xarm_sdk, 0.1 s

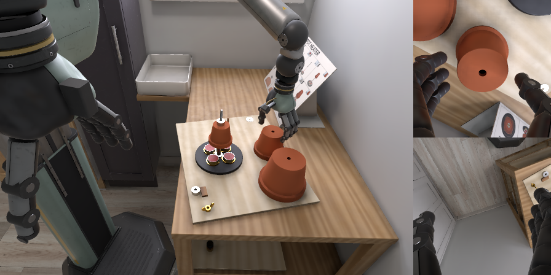R 375 -279 409, 0 0 -100, 0 100 0, 126, tips 0 -75 145, 23 74 147, 0 74 147, -23 74 147. L 609 289 118, -1 0 -100, -85 53 1, 89, tips 0 54 145, 23 -53 147, 0 -53 147, -23 -53 147. Base. Camera 587 -430 642, -22 73 -64, 95 30 1
right.set_servo_cartesian([375.3, -279.3, 409.2, 179.9, -0.3, 180.0])
right.set_gripper_position(850)
right.move_thumb(0.0, -75.3, 145.1)
right.move_index(23.0, 73.7, 146.7)
right.move_middle(0.0, 73.7, 146.7)
right.move_ring(-23.0, 73.7, 146.7)
left.set_servo_cartesian([609.3, 288.8, 118.2, 179.5, 0.0, -122.0])
left.set_gripper_position(602)
left.move_thumb(0.0, 54.3, 145.0)
left.move_index(23.0, -53.0, 146.7)
left.move_middle(0.0, -52.7, 146.6)
left.move_ring(-23.0, -52.8, 146.6)
base.move(0.0, 0.0, 0.0)

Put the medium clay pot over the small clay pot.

right.set_servo_cartesian([375.2, -279.3, 409.4, 180.0, -0.3, 180.0])
right.move_index(23.0, 73.6, 146.8)
right.move_middle(0.0, 73.6, 146.8)
left.set_servo_cartesian([609.5, 287.6, 113.4, 179.6, 0.0, -122.0])
left.set_gripper_position(604)
left.move_thumb(0.0, 54.5, 144.8)
left.move_index(23.0, -53.1, 146.7)
left.move_middle(0.0, -52.8, 146.4)
left.move_ring(-23.0, -53.2, 146.5)
base.move(0.0, 0.2, 0.0)
